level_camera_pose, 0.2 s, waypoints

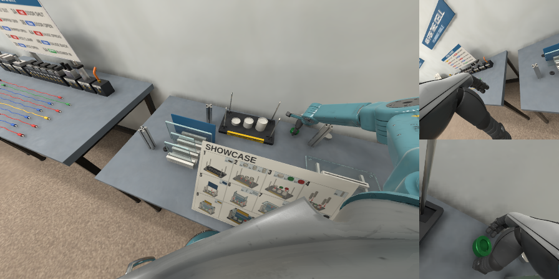R 486 583 529, 0 100 0, 64 0 77, 63, tips 15 8 125, 24 87 126, 6 86 125. L -479 177 142, 0 100 0, 34 0 -94, 96, tips 15 12 123, 21 -106 124, 4 -106 125. Base. Head -20 52. Camera 1390, 0 79 62, 100 0 0
R621646382500600500564500577063t500500500i500500500m500500500 L380544285500600500534500406096t500500500i500500500m500500500 B500500500 E500500

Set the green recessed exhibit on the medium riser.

R622647382500600500564500577049t500507499i499496500m500495499
